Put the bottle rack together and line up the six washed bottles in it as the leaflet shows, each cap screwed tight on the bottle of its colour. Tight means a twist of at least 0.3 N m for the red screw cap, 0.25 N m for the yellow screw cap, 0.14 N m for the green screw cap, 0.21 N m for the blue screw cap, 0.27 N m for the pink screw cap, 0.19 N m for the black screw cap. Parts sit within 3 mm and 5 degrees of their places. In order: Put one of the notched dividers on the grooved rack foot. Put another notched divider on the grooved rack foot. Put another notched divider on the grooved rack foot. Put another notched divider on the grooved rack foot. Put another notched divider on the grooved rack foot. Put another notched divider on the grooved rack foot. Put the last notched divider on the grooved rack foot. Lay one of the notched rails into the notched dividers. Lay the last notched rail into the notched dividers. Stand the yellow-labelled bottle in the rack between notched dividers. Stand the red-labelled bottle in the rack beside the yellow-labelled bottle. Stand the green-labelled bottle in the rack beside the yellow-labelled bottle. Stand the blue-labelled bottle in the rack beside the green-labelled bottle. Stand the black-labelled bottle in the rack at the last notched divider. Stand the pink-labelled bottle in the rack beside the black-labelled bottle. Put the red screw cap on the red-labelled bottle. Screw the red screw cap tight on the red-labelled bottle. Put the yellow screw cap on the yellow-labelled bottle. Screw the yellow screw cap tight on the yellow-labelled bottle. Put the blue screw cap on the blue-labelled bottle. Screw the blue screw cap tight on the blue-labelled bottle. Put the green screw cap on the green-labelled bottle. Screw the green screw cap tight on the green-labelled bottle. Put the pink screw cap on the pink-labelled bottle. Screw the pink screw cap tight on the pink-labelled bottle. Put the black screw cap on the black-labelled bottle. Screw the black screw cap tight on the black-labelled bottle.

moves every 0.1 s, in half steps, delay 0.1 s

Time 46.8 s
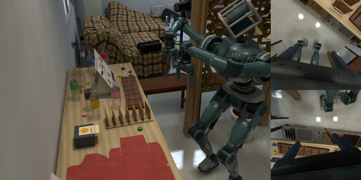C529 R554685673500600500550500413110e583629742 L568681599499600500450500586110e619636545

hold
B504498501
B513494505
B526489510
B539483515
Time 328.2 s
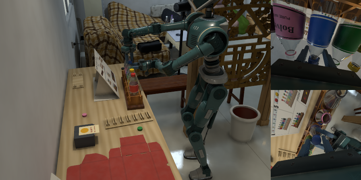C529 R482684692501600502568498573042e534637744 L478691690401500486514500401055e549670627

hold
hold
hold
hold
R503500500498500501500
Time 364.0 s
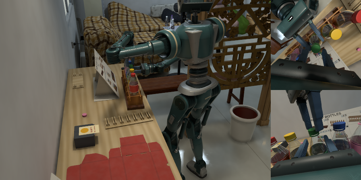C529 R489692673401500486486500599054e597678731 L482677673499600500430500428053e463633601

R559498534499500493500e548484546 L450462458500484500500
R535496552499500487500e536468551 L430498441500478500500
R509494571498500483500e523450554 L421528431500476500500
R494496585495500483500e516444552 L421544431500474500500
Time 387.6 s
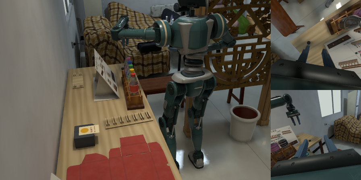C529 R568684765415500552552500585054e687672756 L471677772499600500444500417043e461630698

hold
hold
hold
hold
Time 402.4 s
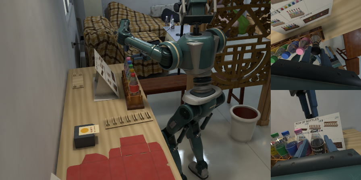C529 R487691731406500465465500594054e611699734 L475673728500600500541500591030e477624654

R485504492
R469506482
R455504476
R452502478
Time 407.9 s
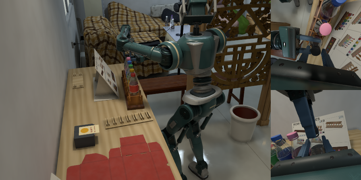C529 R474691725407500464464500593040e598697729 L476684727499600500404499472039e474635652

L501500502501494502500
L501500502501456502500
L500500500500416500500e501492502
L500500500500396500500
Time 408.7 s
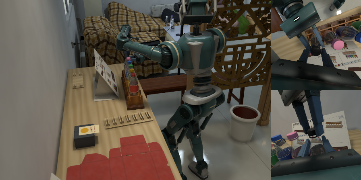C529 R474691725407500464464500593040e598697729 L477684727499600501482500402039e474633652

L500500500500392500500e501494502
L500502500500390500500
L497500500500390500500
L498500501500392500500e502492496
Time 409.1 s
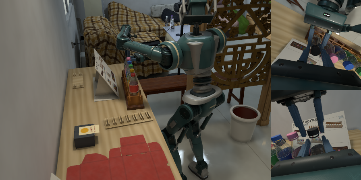C529 R474691725407500464464500593040e598697729 L476684727499600500557501418039e474633652

L500500500501392502500
L500500500501392502500
L500502500500390500500
L500502500502390499500e501492502
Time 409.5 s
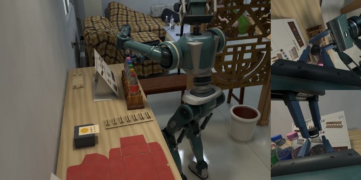C529 R474691725407500464464500593040e598697729 L476684727499600500599501483039e475632652

L500500500502392499500
L497498500502392499500
L498500501500390500500e503492500
L500502500500390500500
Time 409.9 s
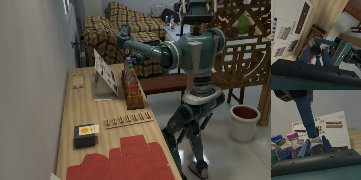C529 R474691725407500464464500593040e598697729 L476684727499600500581500558039e475630652

L501500502501392502500
L499500498500392500500e502492499
L500500500502392499500
L500500500503390500500
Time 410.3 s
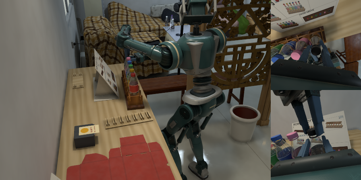C529 R474691725407500464464500593040e598697729 L477684727499600501506499600039e475628652

L500502500501390502500e503490500
L498500501500392500500
L498500501502392499500
L499500498502392499500e503486500
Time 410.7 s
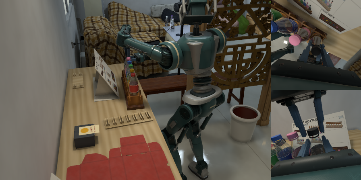C529 R474691725407500464464500593040e598697729 L476684727499600500441499580039e476627652

L499500498500398500500
L501500502500434500500
hold
hold
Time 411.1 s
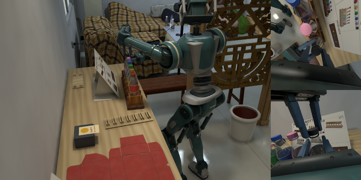C529 R474691725407500464464500593040e598697729 L477684727499600500410499543039e476625652

L500500500500500500492
hold
hold
L500500500500502500492
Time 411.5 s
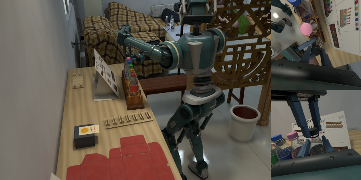C529 R474691725407500464464500593040e598697729 L476684727499600500410499543031e476625652

hold
L500500500500500500492
L500500500500508500500
L500500500500544500500
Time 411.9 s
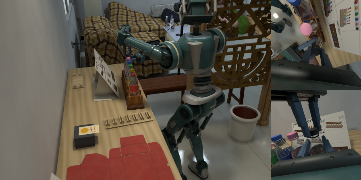C529 R474691725407500464464500593040e598697729 L476684727499600500412499548030e476625652

L500500500500584500500
L500500500500604500500e497506500
L500500500498608501500
L500500500498608501500
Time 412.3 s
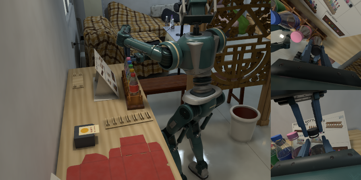C529 R474691725407500464464500593040e598697728 L476684727499600501468499595030e476627652

L500500500499608498500
L500500500499608498500e500504500
L500498500498610501500
L500498500498610501500
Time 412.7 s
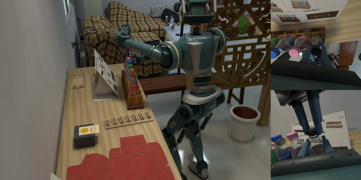C529 R474691725407500464464500593040e598697729 L476684727499600501545500589030e475629652

L500498500498608501500
L500498500499608498500e500502500
L500498500499608498500
L500498500498610501500
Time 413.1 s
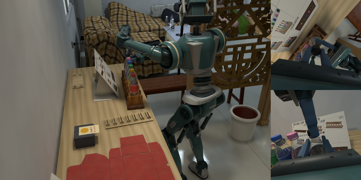C529 R474691725407500464464500593040e598697729 L476684727499600501591500541030e475630652

L502498499498610501500
L502498499500608500500e498502501
L500498500500608500500
L500498500498608501500
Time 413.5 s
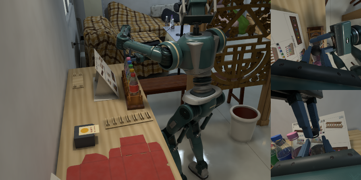C529 R474691725407500464464500593040e598697728 L476684727499600501589501454030e475632652

L500498500498610501500e500502500
L500498500500610500500
L500496500500608500500
L500498500500608500500e500502503
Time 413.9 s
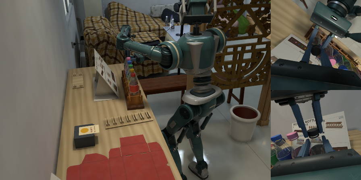C529 R473691725406500465465500594040e598697728 L476684727499600500531501405030e474633652

L500498500500604500500
L502496499500568500500
L502496499498528501500
L500496500
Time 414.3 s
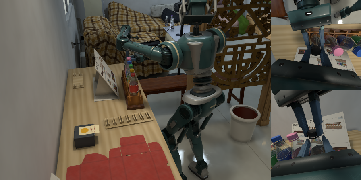C529 R473691725406499465465500594039e598697728 L476684727499600501492501400030e474634652

R501508502502498499504
L499496498500502500500
hold
hold
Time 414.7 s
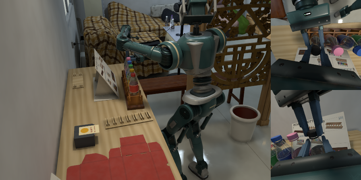C529 R473691725406499465465500594039e598697728 L476684727499600501492501400030e474634652

R501508502 L500496500498546501500
L500496500498590501500e501498502
L500496500498610501500
L499496498498606501500
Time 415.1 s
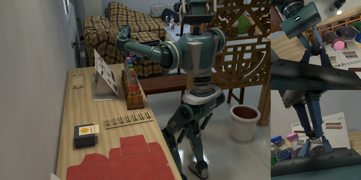C529 R473690724406499466466499594038e598697728 L477684727499600500437500422031e474634652

L500496500500568500500
R503512503500498497504 L499496498500528500500
R503512503500498497504
hold
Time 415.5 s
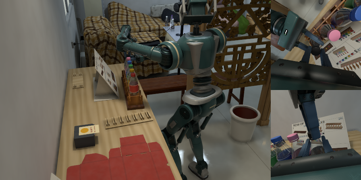C529 R473690724406499466466500594037e598697728 L477684727499600501423500436030e474635652

hold
hold
R503512503500496497517 L500496500500502500512
hold
hold
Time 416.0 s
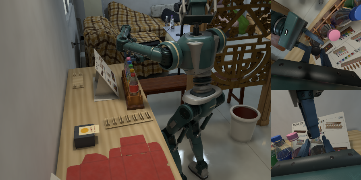C529 R474692725406500465465500594051e598697728 L476684727499600501423500436037e474635652

hold
hold
hold
hold
L500500500500500500495
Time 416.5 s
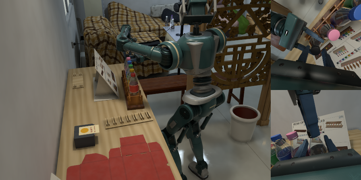C529 R474692725407500464464500593054e598697728 L477684727499600501423500437042e474635652

hold
L500500500499500498495
hold
L500502500500500500495
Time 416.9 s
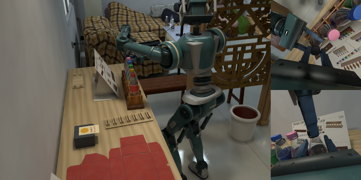C529 R474692725407500464464500593054e598697728 L477684727500600500423500437031e474635653

hold
L500500500500500500495
L500500503
L498498504
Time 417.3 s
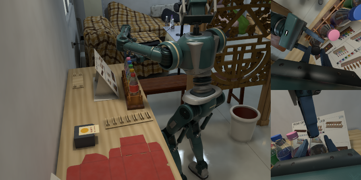C529 R474692725407500464464500593054e598697728 L477684727500600500423500437031e474635653

L498498504
L498498504
L500502503
L500504500500500500512
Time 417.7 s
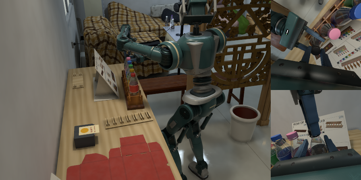C529 R474692725407500464464500593054e598697728 L476683728500600500423500437031e475635653

L500504500
hold
hold
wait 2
R512500505 L500480500
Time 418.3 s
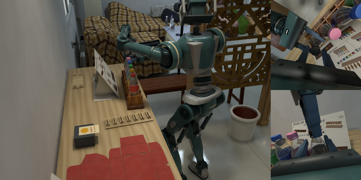C529 R474692725407500464464500593054e598697728 L476684728500600500423500437043e475635653

R529500512 L500456500e506472500
R552500521 L500424500
R568498529 L500402500
R577500539 L500392500
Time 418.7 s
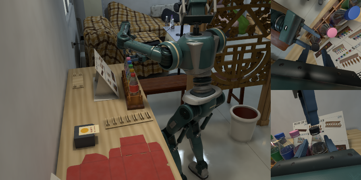C529 R483692729407500464464500593054e608700732 L476670728500600500423500437043e477628654

R576500548e571504526 L501396502498500501500
R570500550 L500418500
R563498548 L500446500
R547500536 L500474500500500500500
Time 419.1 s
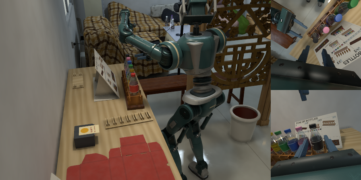C529 R497692737407500464464500593054e621700737 L476653728499600500423499437043e481620657

R530500522
R515500511
hold
hold
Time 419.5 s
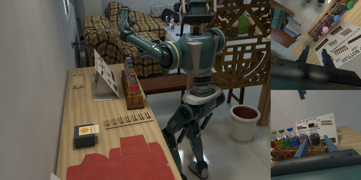C529 R503692742407500464464500593054e625701737 L476651728499600500423499437043e481620657

hold
hold
hold
hold
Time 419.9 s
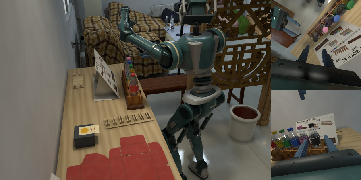C529 R503692742407500464464500593054e625701737 L476651728499600500423499437043e481620657

hold
hold
hold
hold
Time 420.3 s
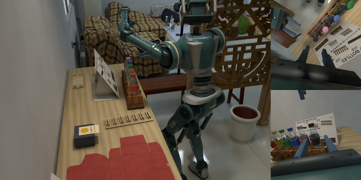C529 R503692742407500464464500593054e625701737 L476651728499600500423499437043e481620657

done
